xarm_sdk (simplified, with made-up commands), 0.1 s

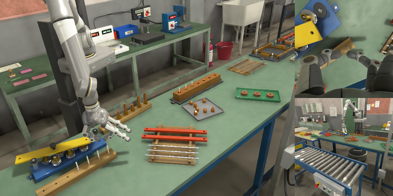R 420 -284 102, 4 3 -100, 82 57 5, 14, tips 0 -20 158, 30 125 157, 0 18 160, -30 125 157. Base. Camera 1134 -834 801, -53 68 -50, 82 57 -9
arm.set_servo_cartesian([420.1, -283.7, 101.5, 176.9, -0.3, 124.9])
arm.set_gripper_position(80)
arm.move_thumb(0.0, -19.9, 157.8)
arm.move_index(30.3, 124.7, 156.9)
arm.move_middle(0.0, 17.7, 160.0)
arm.move_ring(-30.3, 124.6, 157.0)
base.move(0.0, 0.0, 0.0)

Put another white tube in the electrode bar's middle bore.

arm.set_servo_cartesian([414.7, -335.7, 99.4, 177.0, -0.1, 124.8])
arm.move_thumb(0.0, -20.5, 158.3)
arm.move_index(30.3, 125.1, 157.1)
arm.move_middle(0.0, 17.6, 160.1)
arm.move_ring(-30.3, 124.5, 157.0)
